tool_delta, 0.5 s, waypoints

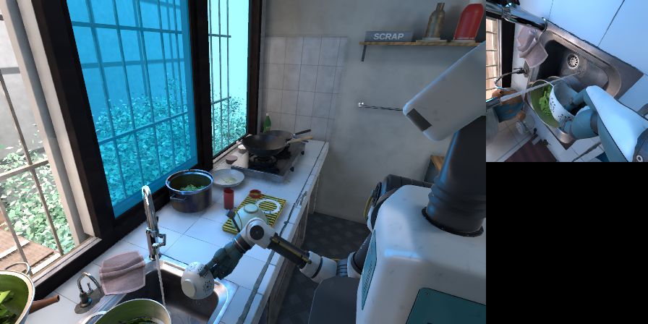R -120 660 611, -70 9 -71, -27 89 37, 0, tips 14 40 124, 23 53 125, 6 53 125, -10 43 56, -22 42 51. Base. Camera 819, 1 41 91, 100 -2 0

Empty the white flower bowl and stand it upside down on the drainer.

R509487483517555537500t502517494i498490496m500493496r500500500l501500501
